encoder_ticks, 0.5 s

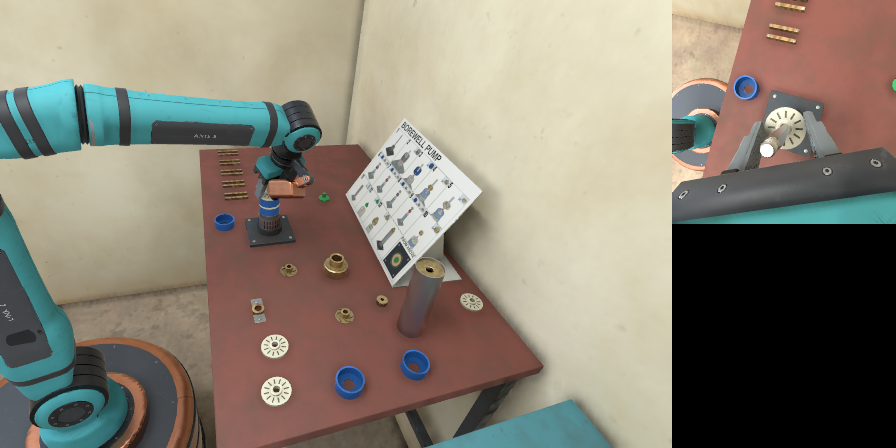R joints -29 -5 104 25 88 73, 471 334 134, -30 32 -90, 73 68 0, 50. Camera 559 -475 624, 9 81 -58, 99 -4 11
1720,1991,3229,2335,3051,2882,50

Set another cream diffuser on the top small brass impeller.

1720,1992,3230,2334,3050,2882,67
